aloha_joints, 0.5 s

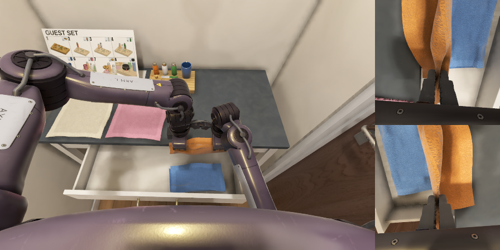R joints -1 -1 -16 107 -5 -107 -67, 422 -113 865, -1 -1 -100, 100 -2 0, 4. L joints 85 14 -112 92 -67 -6 76, 426 27 863, 0 0 -100, -100 3 0, 6. Torso joints 791. Base. Head 0 57. Camera 125 0 1488, 54 0 -84, 0 -100 0
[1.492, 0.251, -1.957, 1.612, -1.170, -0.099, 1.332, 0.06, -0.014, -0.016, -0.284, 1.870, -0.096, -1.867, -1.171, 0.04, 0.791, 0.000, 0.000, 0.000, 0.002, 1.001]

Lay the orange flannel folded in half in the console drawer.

[1.437, 0.249, -1.953, 1.575, -1.157, -0.135, 1.298, 0.07, -0.032, -0.006, -0.287, 1.838, -0.097, -1.813, -1.166, 0.00, 0.792, 0.000, 0.000, 0.000, 0.003, 1.000]
